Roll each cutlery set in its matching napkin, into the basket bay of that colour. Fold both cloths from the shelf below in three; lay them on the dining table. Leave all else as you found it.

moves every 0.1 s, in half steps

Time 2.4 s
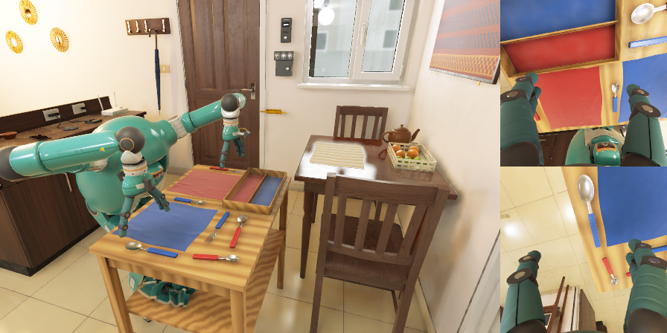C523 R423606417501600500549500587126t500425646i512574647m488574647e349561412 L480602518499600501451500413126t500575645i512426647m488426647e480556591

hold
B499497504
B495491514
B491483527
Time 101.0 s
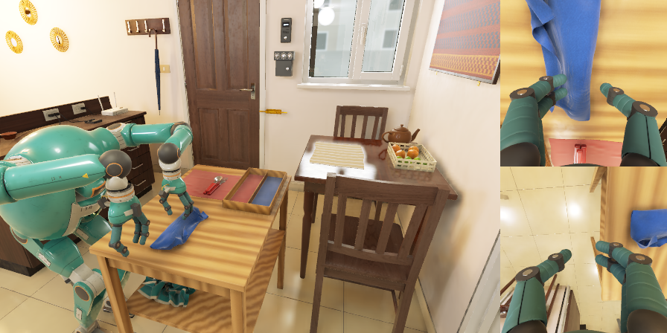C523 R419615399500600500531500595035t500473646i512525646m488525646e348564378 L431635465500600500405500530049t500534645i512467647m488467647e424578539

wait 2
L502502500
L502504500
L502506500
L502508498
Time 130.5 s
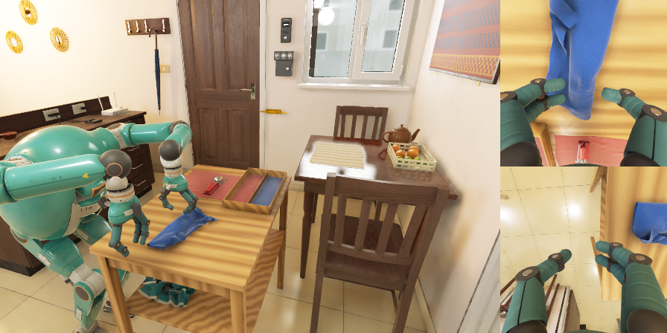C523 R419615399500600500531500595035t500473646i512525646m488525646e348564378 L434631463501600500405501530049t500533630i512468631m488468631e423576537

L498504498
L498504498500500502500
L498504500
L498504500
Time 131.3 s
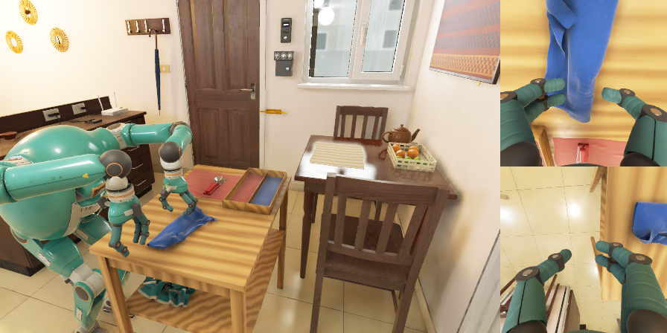C523 R419615399500600500531500595035t500473646i512525646m488525646e348564378 L433633463500600500405500530049t500533630i512468631m488468631e423577537

hold
L500506500500502500500t500502503i500496505m500496505
L500512500t500503504
L500520502500502500500
L502528504500504500500
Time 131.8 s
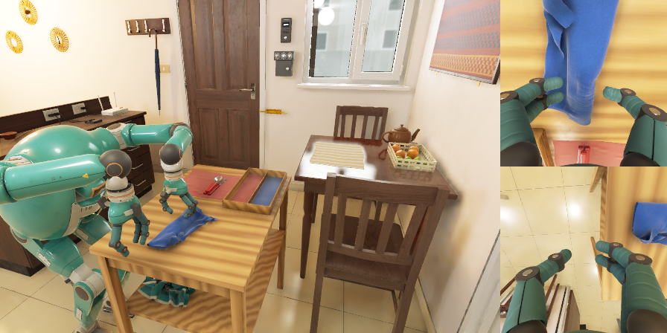C523 R419615399500600500531500595035t500473646i512525646m488525646e348564378 L433635463500600500405500532055t500536633i512464635m488464635e423579537

L504532506500504500500
L502532504500504500500
L502524502t500501500
L500514502
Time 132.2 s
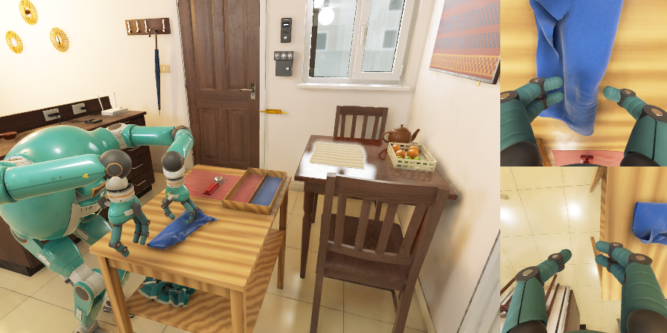C523 R419615399500600500531500595035t500473646i512525646m488525646e348564378 L434642464500600500406500534056t500536634i512464636m488463635e424582538

L500506502
hold
hold
L500502500
hold
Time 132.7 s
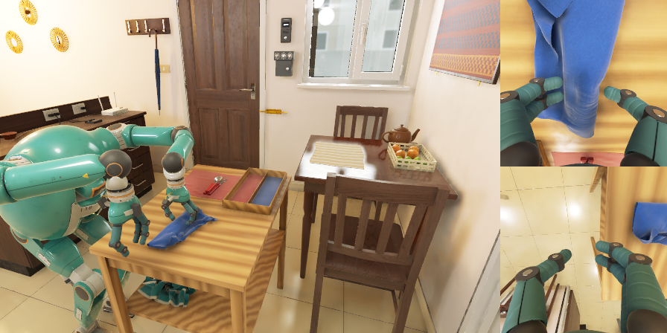C523 R419615399500600500531500595035t500473646i512525646m488525646e348564378 L434643464500600500406500534057t500537634i512464636m488463635e424583538

L500504500
L502506498
L502508500
L500508500
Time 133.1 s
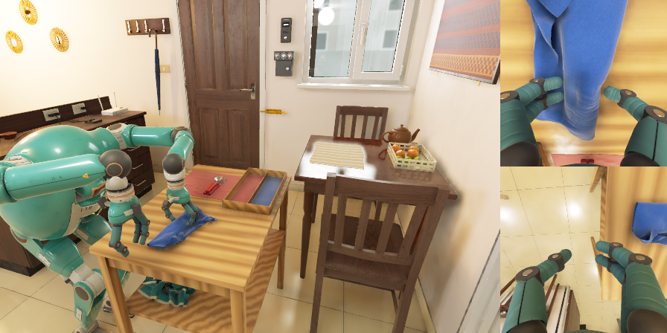C523 R419615399500600500531500595035t500473646i512525646m488525646e348564378 L434644464500600500406500534057t500537634i512464636m488463635e424583538

L500510500
L500510500
L500510500
L500508500
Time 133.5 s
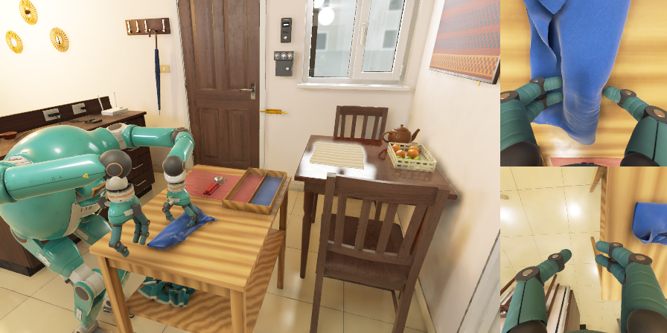C523 R419615399500600500531500595035t500473646i512525646m488525646e348564378 L434646464500600500406500534057t500537634i512464636m488463635e424584538

L500500500t500500501
hold
hold
Lt500500501
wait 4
Lt500499500i500503497m500503497
Lt500496496i500502499m500502499
L500504500t500496499i500503500m500504500
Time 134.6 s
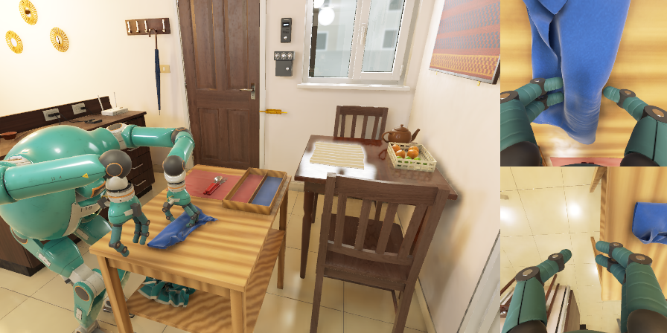C523 R419615399500600500531500595035t500473646i512525646m488525646e348564378 L434646464500600500406500534054t500537635i512465634m488465634e424584538

L500506500t500492497i500505499m500506499
L500506500t500490497i500509498m500509498
hold
Li500505498m500505498
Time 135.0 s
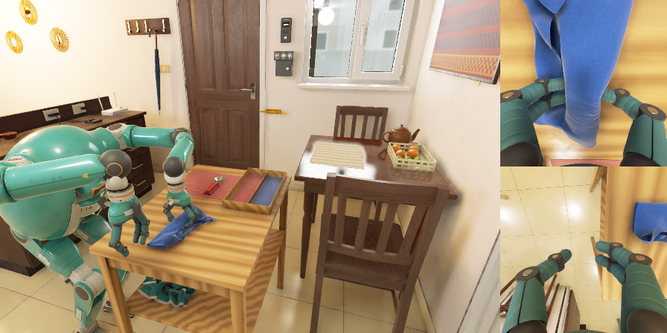C523 R419615399500600500531500595035t500473646i512525646m488525646e348564378 L434647464500600500406500534037t500526630i512472633m488472633e424585538

Lt500489495i500512495m500512495
Lt500491496i500510496m500510496
Lt500494497i500508497m500508497
Lt500495498i500506498m500506498
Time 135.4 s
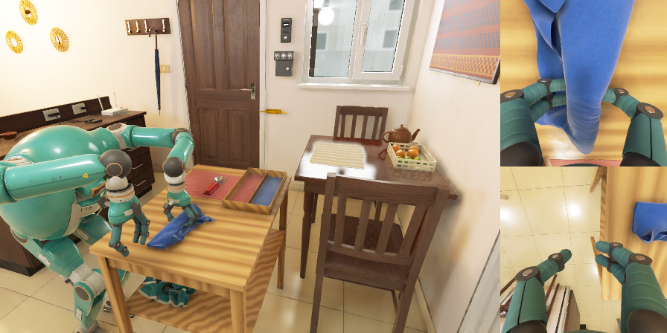C523 R419615399500600500531500595035t500473646i512525646m488525646e348564378 L434647464500600500406500534034t500526629i512475631m488475631e424585538

Lt500496499i500505499m500505499
Li500504499m500504499
Lt500496499
Li500503499m500503499
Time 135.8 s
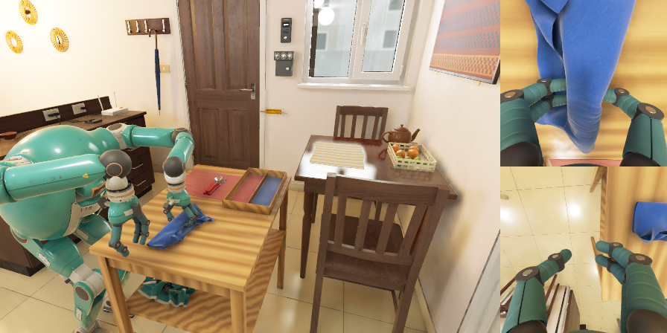C523 R419615399500600500531500595035t500473646i512525646m488525646e348564378 L434647464500600500406500534035t500526630i512475631m488475631e424585538

Li500504499m500504499
Lt500493498i500506498m500506498
Lt500491497i500508497m500508497
hold
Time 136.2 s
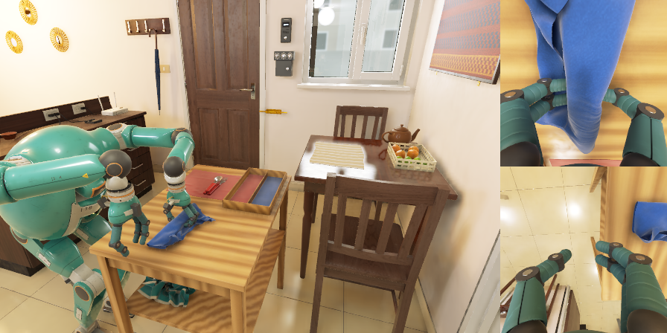C523 R419615399500600500531500595035t500473646i512525646m488525646e348564378 L434647464500600500406500534034t500526630i512475631m488475631e424585538

hold
hold
hold
hold
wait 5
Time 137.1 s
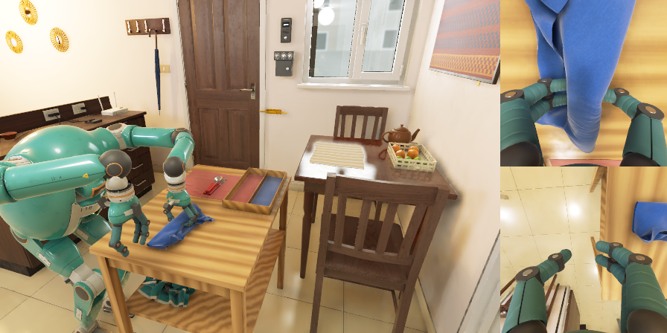C523 R419615399500600500531500595035t500473646i512525646m488525646e348564378 L434647464500600500406500534034t500526630i512475631m488475631e424585538

L500504500
L500502500
hold
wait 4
L500496500
